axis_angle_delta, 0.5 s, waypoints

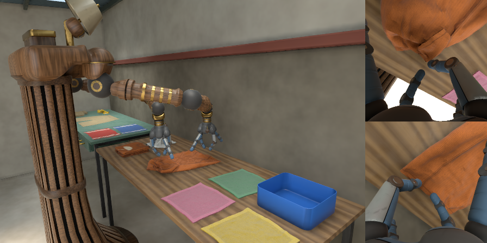R 766 -288 104, 0 0 -100, -1 100 0, 37, tips 0 -28 179, 146 0 157, 0 28 179, -145 0 158. L 426 -226 135, 3 -1 -100, 98 -19 3, 17, tips 0 19 178, 145 0 158, 0 -18 178, -146 0 158. Base. Camera -379 -1419 649, 62 75 -22, 77 -64 -4

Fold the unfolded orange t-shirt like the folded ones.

right position: 0.0 0.0 0.0; gripper: 3.7; thumb: 0.0 0.0 0.0; index: 0.0 0.0 0.0; middle: 0.0 0.0 0.0; ring: 0.0 0.0 0.0
left position: -1.4 -0.5 -6.7; rotation: -0.05 -0.20 -0.98 8.3; gripper: 3.2; thumb: 0.0 0.8 0.0; index: 0.0 0.0 0.0; middle: 0.0 -0.9 0.0; ring: 0.0 0.0 0.0
